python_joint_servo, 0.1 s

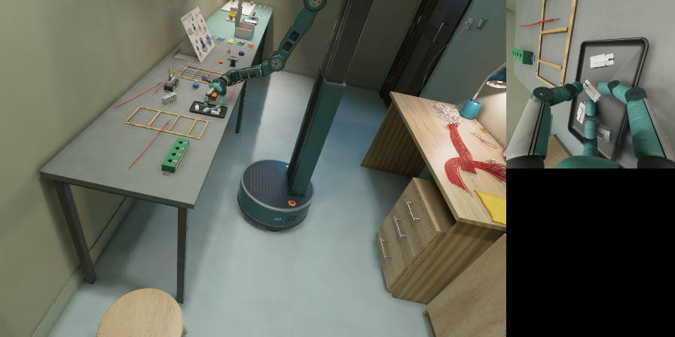R joints 9 13 54 94 -68 67, 520 133 826, 36 61 -70, -36 -60 -71, 28, tips 0 -22 152, 19 11 152, -19 11 152. Torso joints 765. Base. Camera 398 1596 1620, -10 -78 -62, -99 -1 16
arm.servo_j([0.154, 0.223, 0.937, 1.649, -1.193, 1.164])
arm.gripper.move(0.028)
arm.move_thumb(0.000, -0.022, 0.152)
arm.move_index(0.019, 0.011, 0.152)
arm.move_middle(-0.019, 0.011, 0.152)
torso.move(0.765)
base.move(0.000, 0.000, 0.000)

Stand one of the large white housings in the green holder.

arm.servo_j([0.154, 0.225, 0.929, 1.650, -1.193, 1.158])
arm.move_middle(-0.019, 0.011, 0.153)
